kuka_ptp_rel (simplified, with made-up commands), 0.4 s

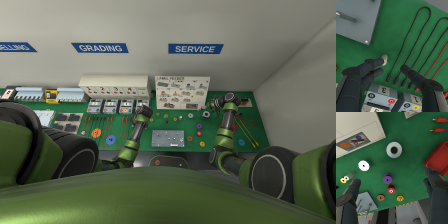R joints 15 7 88 40 -97 90, 506 -262 157, 0 0 -100, -18 -98 0, 126, tips 0 -75 146, 12 74 147, -12 74 147. L joints -8 -9 94 -35 -104 -64, 372 239 92, 0 0 -100, -36 93 0, 34, tips 0 26 146, 12 -25 147, -12 -25 147. Torso joints 816. Base. Camera 95 2 999, 42 4 -91, 10 -100 0

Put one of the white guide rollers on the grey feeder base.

R: PTP_REL {A1 -0.16, A2 -0.65, A3 1.17, A4 -0.04, A5 -0.13, A6 0.32}
L: PTP_REL {A1 0.28, A2 -0.59, A3 0.71, A4 0.02, A5 0.24, A6 -0.19}
L: GRIP(34.4)
SET_base({forward 39.2, left -42.0, turn_left 4.88})
